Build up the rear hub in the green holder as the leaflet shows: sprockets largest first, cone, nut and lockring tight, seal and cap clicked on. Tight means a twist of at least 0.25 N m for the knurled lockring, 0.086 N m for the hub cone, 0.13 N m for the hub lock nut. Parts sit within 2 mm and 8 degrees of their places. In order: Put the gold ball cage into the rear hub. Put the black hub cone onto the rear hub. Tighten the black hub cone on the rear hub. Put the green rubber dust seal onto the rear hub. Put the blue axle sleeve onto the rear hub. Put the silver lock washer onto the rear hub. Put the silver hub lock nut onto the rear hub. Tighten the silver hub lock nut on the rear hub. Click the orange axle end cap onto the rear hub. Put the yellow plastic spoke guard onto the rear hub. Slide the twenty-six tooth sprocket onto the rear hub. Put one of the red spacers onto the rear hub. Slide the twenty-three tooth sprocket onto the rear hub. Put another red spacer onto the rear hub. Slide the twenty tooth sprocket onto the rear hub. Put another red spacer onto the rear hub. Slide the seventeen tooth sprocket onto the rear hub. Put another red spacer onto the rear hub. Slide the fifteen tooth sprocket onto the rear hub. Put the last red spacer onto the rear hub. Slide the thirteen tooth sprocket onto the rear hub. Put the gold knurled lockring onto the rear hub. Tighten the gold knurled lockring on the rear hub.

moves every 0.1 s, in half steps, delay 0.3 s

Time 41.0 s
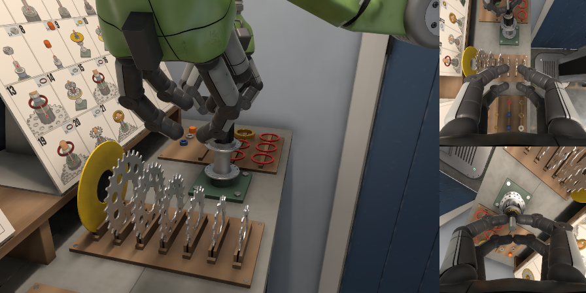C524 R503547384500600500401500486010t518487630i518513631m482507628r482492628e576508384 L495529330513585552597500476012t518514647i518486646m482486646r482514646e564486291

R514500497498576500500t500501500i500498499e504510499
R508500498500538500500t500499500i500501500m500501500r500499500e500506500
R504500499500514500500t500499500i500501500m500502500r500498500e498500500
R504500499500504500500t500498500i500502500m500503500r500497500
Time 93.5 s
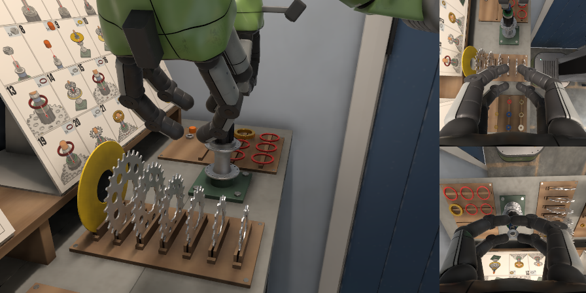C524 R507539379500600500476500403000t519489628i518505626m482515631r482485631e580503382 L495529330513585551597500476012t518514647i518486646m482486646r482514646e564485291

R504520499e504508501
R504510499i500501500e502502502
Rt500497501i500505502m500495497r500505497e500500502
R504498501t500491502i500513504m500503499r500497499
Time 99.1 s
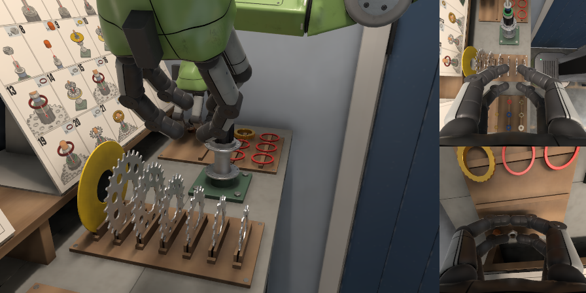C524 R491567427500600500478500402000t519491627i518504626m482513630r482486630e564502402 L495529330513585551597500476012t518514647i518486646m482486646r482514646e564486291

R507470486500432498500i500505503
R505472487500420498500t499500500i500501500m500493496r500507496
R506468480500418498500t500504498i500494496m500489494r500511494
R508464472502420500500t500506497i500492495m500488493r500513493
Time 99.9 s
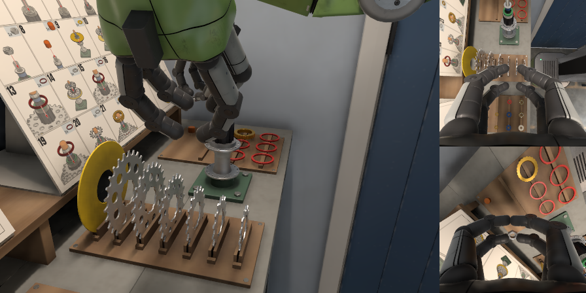C524 R494550418499600500577501436000t519491627i518503626m482513630r482486630e568500398 L495529330513585551597500476012t518514647i518486646m482486646r482514646e564486291

R505454448500402498500t500496502i500505503
R503464454500406500500t500499501i500502501m500495498r500505498
R501474457500402500500t500503498i500496497m500491495r500509495
R504480452500394498500t500506496i500492495m500488493r500512493
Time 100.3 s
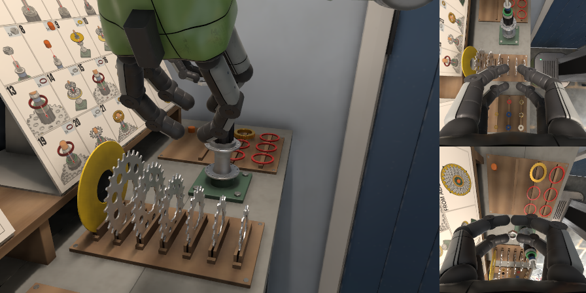C524 R495539407500600500600500504004t518488630i518507629m482513631r482486631e569494393 L496529330513585551597500476012t518514647i518486646m482486646r482514646e564486291

R507488445500390498500t500505497
R508496441500390500500t500502499i500496498
R510504441500392500500t500498502i500503502m500493497r500506497
R512506442500394500500t500496502i500506503m500497498r500503498
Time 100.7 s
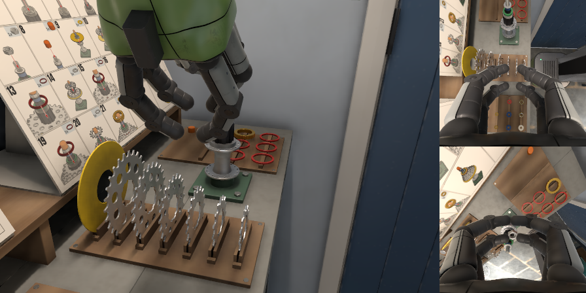C524 R495534397500600500572500570000t518491627i518504626m482513631r482486630e570489389 L495529330513585551597500476012t518514647i518486646m482486646r482514646e564486291

R515510444500392500500t500496502r500503499
R514510448500394500500t500499500i500501500m500493496r500507497
R516508458500410500500t500504498i500494497m500489494r500511494
R514506469498430500500t500506497i500492495m500488493r500513493
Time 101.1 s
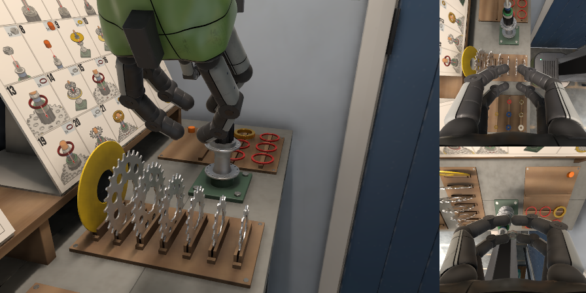C524 R497536385500600501504499600004t518488629i518508628m482513631r482486630e573488384 L495529330513585551597500476012t518514647i518486646m482486646r482514646e564486291

R508504482498460500500i500493496
Rt500502499i500497498
R502498502t500498501i500502502m500493497r500507497
Rt500496502i500505503m500497498r500503498
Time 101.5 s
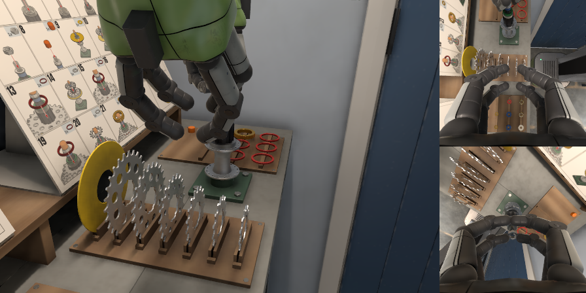C524 R499537378499600500454500589000t518491628i518504626m482513630r482486631e576487382 L496529330513585551597500476012t518514647i518486646m482486646r482514646e564486291

Rt500496502i500505503m500497499
Rt500499500i500502501m500495497r500505497
Rt500503498i500496497m500491495r500509495
Rt500505497i500492495m500488493r500512493
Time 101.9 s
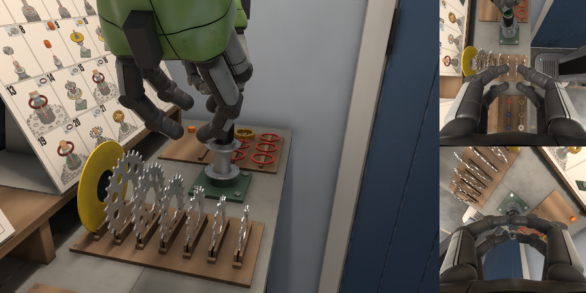C524 R499537378499600500454500589003t518488629i518507628m482513631r482486631e576487382 L495529330513585551597500476012t518514647i518486646m482486646r482514646e564486291

Rt500505498m500487493r500513493
Rt500503499i500496498
R502500502t500498501i500502502m500493497r500507497
R502502502t500496502i500506503m500497498r500503498
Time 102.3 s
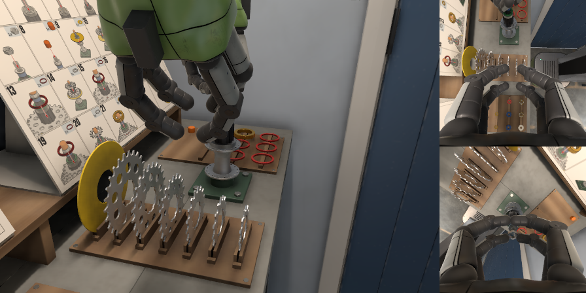C524 R499537378499600500454500589000t518491628i518504626m482513631r482486630e576487382 L495529330513585551597500476012t518514647i518486646m482486646r482514646e564486291

R502506502r500503499
R502506502t500499501i500502501m500495498r500505498
R502506502t500503499i500496498m500491496r500509496
R502510500t500506497i500492495m500488493r500513493
R502514500m500487493
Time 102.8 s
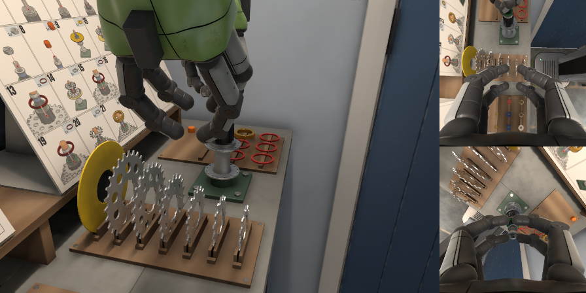C524 R499539378500600500454500589005t518487629i518508629m482513630r482486631e576487382 L495529330513585551597500476012t518514647i518486646m482486646r482514646e564486291

R502512500t500502498i500496498m500488493r500512493
R502508502t500498501i500502502m500493497r500507497
R502504502t500495502i500505503m500497498r500503498
Rt500496502
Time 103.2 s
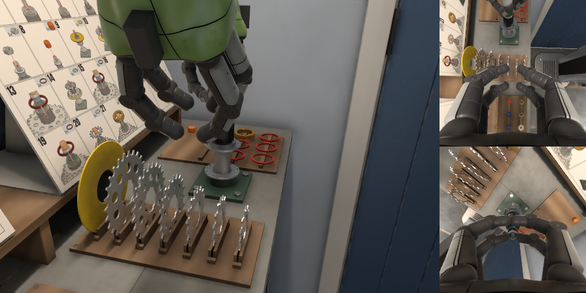C524 R499541378500600500454500589000t518491627i518504626m482513631r482486631e576489382 L495529330513585551597500476012t518514647i518486646m482486646r482514646e564486291

Rt500499500i500501500m500493496r500507496
Rt500504498i500495497m500489495r500511495
R502502502500508500500t500506497i500492496m500488494r500513494
R502502508500548500500
